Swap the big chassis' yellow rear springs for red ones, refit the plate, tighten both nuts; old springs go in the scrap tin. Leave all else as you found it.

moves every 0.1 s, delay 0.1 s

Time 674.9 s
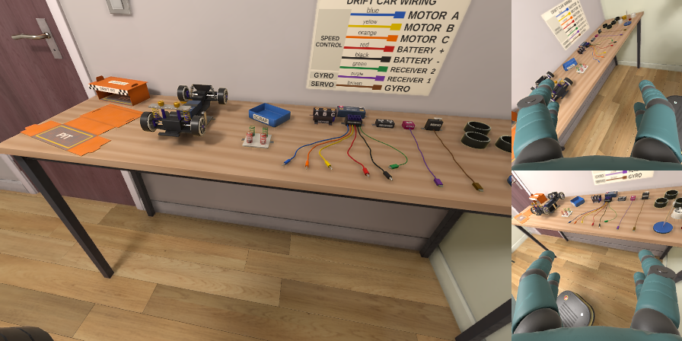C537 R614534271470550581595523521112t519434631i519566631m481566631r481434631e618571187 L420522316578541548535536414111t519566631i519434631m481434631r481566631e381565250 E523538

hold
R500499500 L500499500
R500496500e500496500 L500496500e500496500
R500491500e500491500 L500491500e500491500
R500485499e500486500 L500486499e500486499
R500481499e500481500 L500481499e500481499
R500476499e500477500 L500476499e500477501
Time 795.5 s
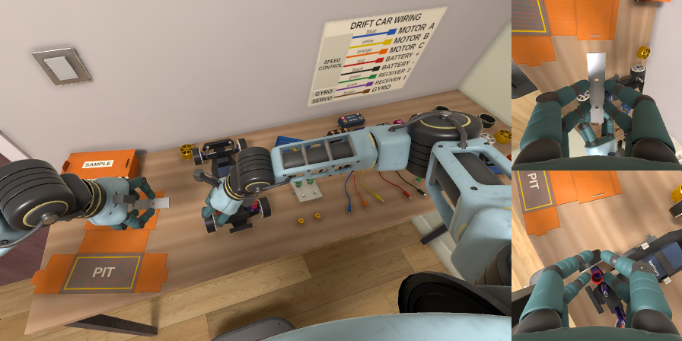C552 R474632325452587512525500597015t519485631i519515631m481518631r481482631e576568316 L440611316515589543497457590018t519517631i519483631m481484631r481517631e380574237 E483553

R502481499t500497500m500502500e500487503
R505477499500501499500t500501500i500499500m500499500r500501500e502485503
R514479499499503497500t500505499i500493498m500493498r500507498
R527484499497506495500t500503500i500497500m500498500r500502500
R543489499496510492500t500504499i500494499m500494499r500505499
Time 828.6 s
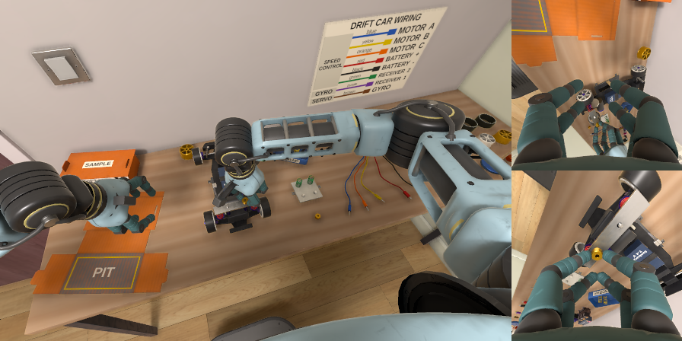C552 R498628332511599512427500568012t518486631i519515631m481507631r481495631e567566319 L440611315515589543497457590036t519526631i519474631m481474632r481526631e379573237 E483553

R504499490500575500500i500488495m500486493r500514493
R502499489501575500500
R499499489501575500500
R497500489500576499500
R495499491500576500500
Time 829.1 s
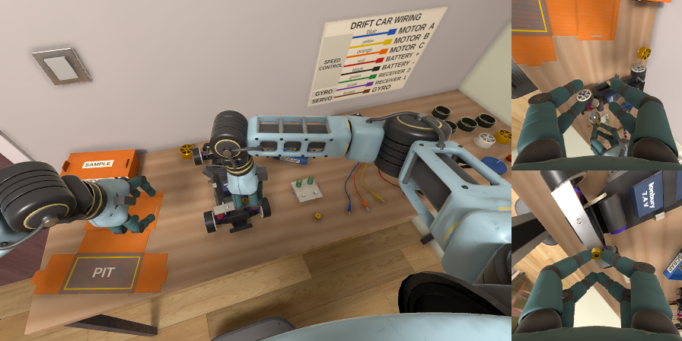C552 R499628327517599495528500596011t519486630i519513630m481506631r481495631e566571318 L440611315515589543497457590036t519526631i519474631m481474632r481526631e379573237 E483553

R494499492500575500500
R492499494500575500500e508515492
R491499496500575500500
R491499498500576500500
R491499500501576500500
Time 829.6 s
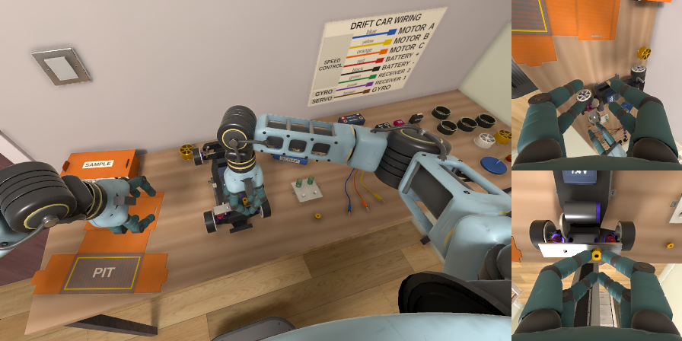C552 R495628324503598482598500518011t519487630i519513630m481506631r481495631e568577315 L440612315515589543497457590036t519526631i519474631m481474632r481526631e379573237 E483553

R492499503500575499500
R492499505500575499500
R494499506500575500500
R496499507500576500500
R498499509500576500500
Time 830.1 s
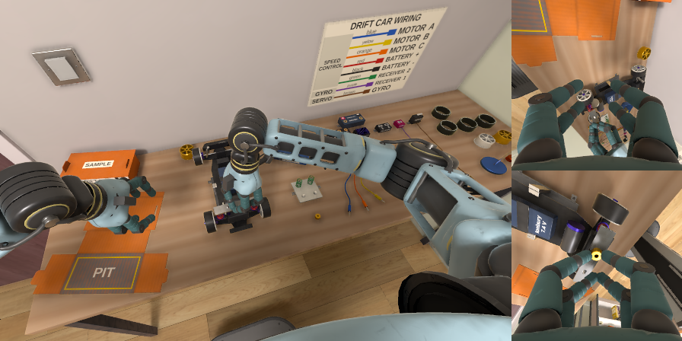C552 R491628326486599489559500420011t519486630i519513630m481506631r481495631e572582312 L440612315515589543497457590036t519526631i519474631m481474632r481526631e379573237 E483553

R500499509500576500500
R502499509501575500500
R504499509501575500500e493516492
R506499507500572500500t499507498i501488496
R507499506500567500500i501488496
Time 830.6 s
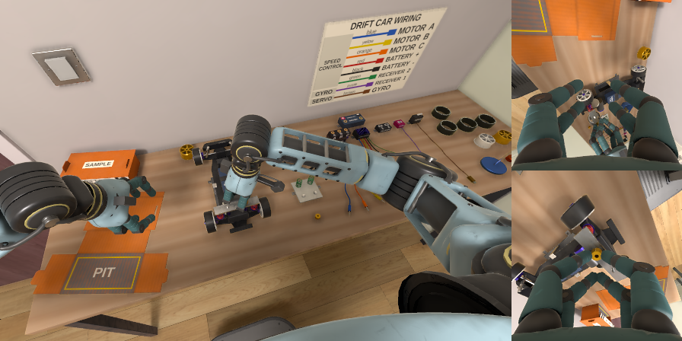C552 R491628331485598508454500411011t519486630i519513630m481506631r481495631e573587308 L440612315515589543497457590036t519526631i519474631m481474632r481526631e379573237 E483553

R506499504500554500500i501488495
R505499502500538500500t500505498i501491496m500490495r500511495
R502499500500514500500t500502500i500497499m500497499r500504499
R500499499500491500500t500499500i500501500m500501500r500499500
R497498497500467500500t500497500i500503500m500503500r500497500
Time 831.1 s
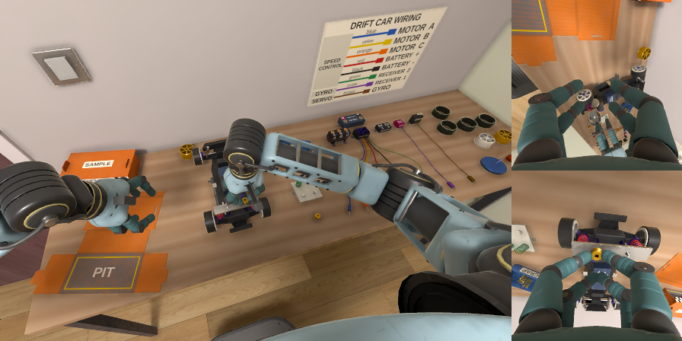C552 R493628333493599516407500464012t518486630i519514631m481507631r481495631e569591306 L440611315515589543497457590036t519526631i519474631m481474632r481526631e379573237 E483553

R495497495500449500500t500495500i500505500m500505500r500495500
R495497492500436500500t501493500i500507500m500511500r500488500
R496498491500429500500t501497500i500503500r500489500
R498499490500426500500
R499499489500425501500
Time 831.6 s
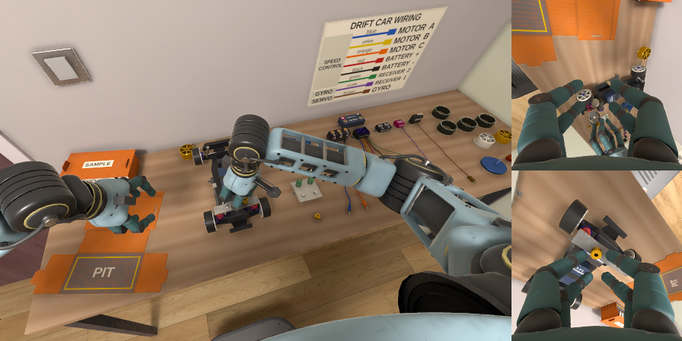C552 R491627331485599508453500412025t519479631i519520631m481516631r481485631e572587309 L440611315515589543497457590036t519526631i519474631m481474632r481526631e379573237 E483553

R502499489500424501500r500498500
R504499489500424501500
R506499491500424500500
R507499492500425500500
R508499494500425500500
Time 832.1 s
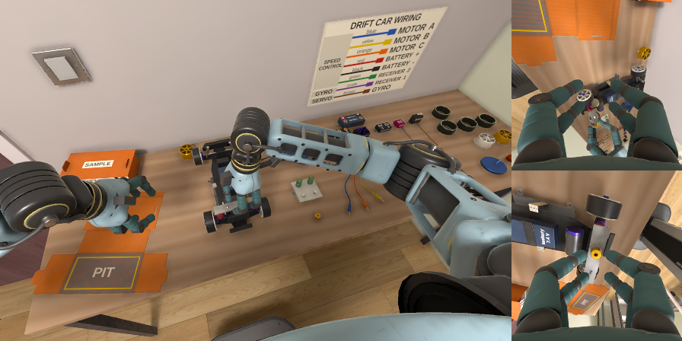C552 R491627326486599490559500419024t519480631i519520631m481519631r481481631e573581312 L440611315515589543497457590036t519526631i519474631m481474632r481526631e379573237 E483553

R510500495500425500500
R511499498500424500500
R511499500500424500500
R510499502499425500500
R509499504500425500500
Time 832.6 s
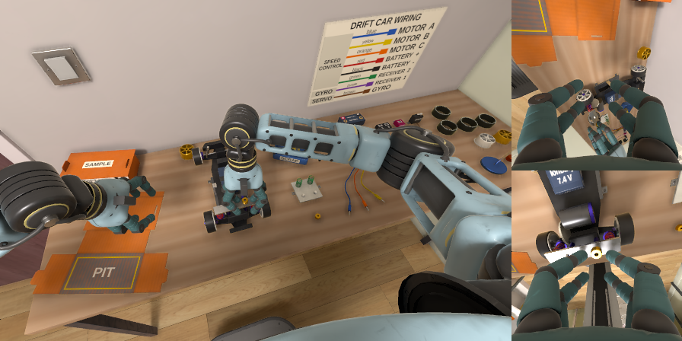C552 R495627324503599483599500517024t519480631i519520631m481519631r481481631e568576316 L440611315515589543497457590036t519526631i519474631m481474632r481526631e379573237 E483553

R508500506500425500500
R507500507500424500500
R505500508500425500500
R503499509500425500500
R500499509500425500500
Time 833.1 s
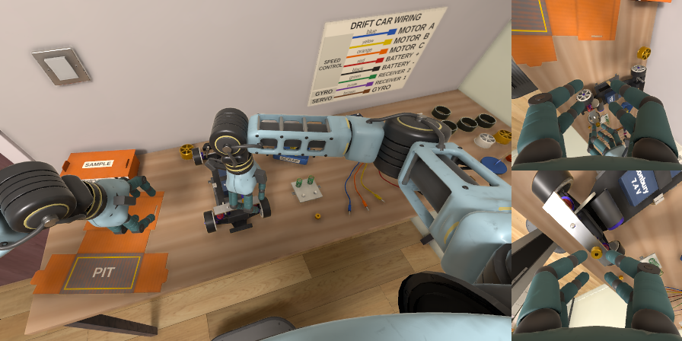C552 R499627327517598495529500596024t519480631i519520631m481519631r481481631e566570318 L440611315515589543497457590036t519526631i519474631m481474632r481526631e379573237 E483553

R498499509500424500500t500504501i500496501m500495500r500506500
R496500508500424500500
R495501507500426500500t500505500i500495500m500495500r500506500
R494502505500432500500t500506500i500494500m500495500r500506500
R494502503500442500500t500506500i500494500m500495500r500506500e507495500
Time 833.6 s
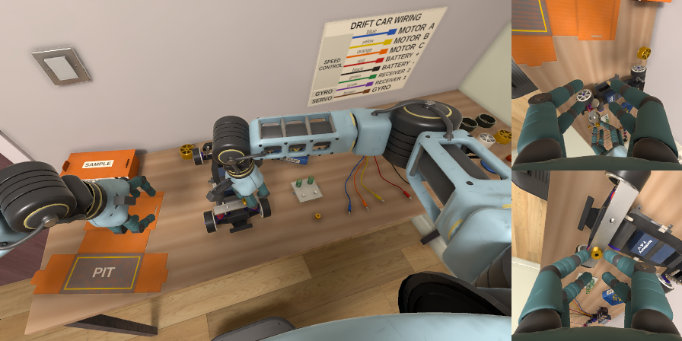C552 R498627332512598513427500568016t519484631i519516632m481515631r481486631e567565320 L440611315515589543497457590036t519526631i519474631m481474632r481526631e379573237 E483553

R496501501500461500500t500501500i500499500m500495500r500506500e505499499
Rm500495500r500506500
Rm500495500r500505500
Rt500502499i500497499r500502499
R501500499500500500500t500506498i500492497m500495497r500505497
